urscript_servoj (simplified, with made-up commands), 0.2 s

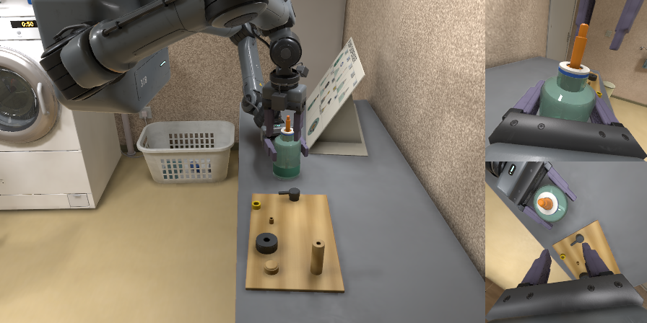R joints 117 11 -111 109 -67 20 -70, 411 -13 976, 1 0 -100, 97 -24 1, 61. L joints 64 56 -121 113 33 13 -124, 423 58 880, 40 -91 -7, -91 -40 0, 79. Torso joints 604. Base. Camera 486 -965 1454, -16 85 -51, 98 17 -2
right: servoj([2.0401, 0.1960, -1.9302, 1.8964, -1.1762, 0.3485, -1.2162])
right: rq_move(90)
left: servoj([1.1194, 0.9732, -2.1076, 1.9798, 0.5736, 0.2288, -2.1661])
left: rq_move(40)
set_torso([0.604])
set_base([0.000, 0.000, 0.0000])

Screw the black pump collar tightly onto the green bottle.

right: servoj([2.0133, 0.3099, -1.9640, 1.9844, -1.1747, 0.2807, -1.1055])
left: servoj([1.1164, 0.9707, -2.1075, 1.9757, 0.5763, 0.2308, -2.1663])
left: rq_move(67)
set_torso([0.605])
